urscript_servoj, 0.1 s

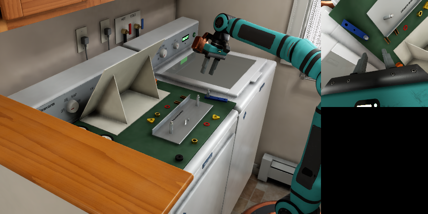R joints 23 -4 94 19 89 4, 600 -153 132, 15 29 -95, 43 84 33, 42. Camera 56 1133 743, 45 -73 -51, -84 -54 3
servoj([0.4060, -0.0762, 1.6357, 0.3321, 1.5529, 0.0693])
rq_move(157)

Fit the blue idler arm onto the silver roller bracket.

servoj([0.3727, -0.1133, 1.6813, 0.2371, 1.5421, -0.0998])
